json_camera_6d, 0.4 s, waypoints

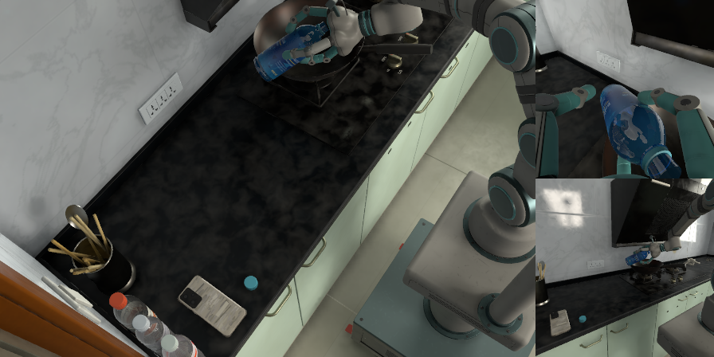R 71 -351 1353, -89 15 43, 26 -60 76, 90, tips 0 -64 179, 34 15 177, -56 30 179. Camera 2047, -10 -50 -86
{"arm": {"position": [0.071, -0.351, 1.353], "rotation": [-0.371, -0.787, -0.493, 0.262, -0.598, 0.757], "gripper": 0.090, "thumb": [0.000, -0.064, 0.179], "index": [0.034, 0.015, 0.177], "middle": [-0.056, 0.030, 0.179]}}

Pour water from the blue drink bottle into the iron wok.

{"arm": {"position": [0.069, -0.350, 1.347], "rotation": [-0.374, -0.754, -0.540, 0.230, -0.639, 0.734], "gripper": 0.075, "thumb": [0.000, -0.063, 0.179], "index": [0.027, 0.015, 0.175], "middle": [-0.045, 0.026, 0.178]}}
